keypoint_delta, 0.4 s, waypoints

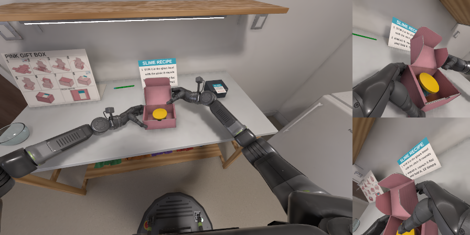R -43 427 509, -96 26 -14, -10 14 98, 96, tips 15 -12 123, 21 106 124, 4 106 125, -13 107 122, -28 104 102. L -157 492 416, 89 45 8, 8 0 -100, 96, tips 16 18 120, 21 -113 119, 5 -108 125, -12 -108 121, -28 -105 102. Base. Head -4 45. Camera 1334, 1 77 64, 100 -1 0

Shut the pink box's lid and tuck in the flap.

R482422461534590508533560510t500500500i500500500m500500500r500500500l500500500 L500500500501500499501502499t498493501i500507503m499511501r500507502l500500500 B500500500 E500500
